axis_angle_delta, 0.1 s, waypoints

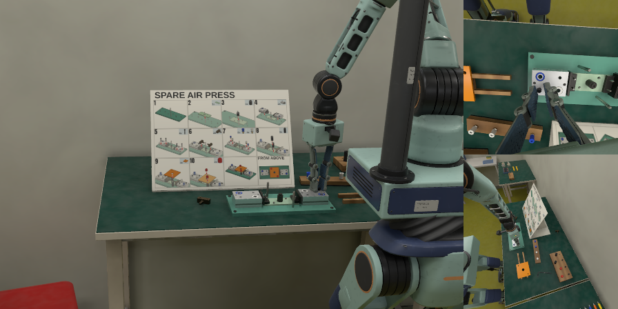R 324 154 57, 0 0 -100, -32 95 0, 16. Base. Camera -1107 630 649, 93 -15 -33, -15 -99 3

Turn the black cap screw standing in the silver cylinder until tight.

position: 0.0 -0.1 0.0; rotation: -0.01 0.00 1.00 17.1; gripper: 0.0
base: 0.0 0.0 0.0
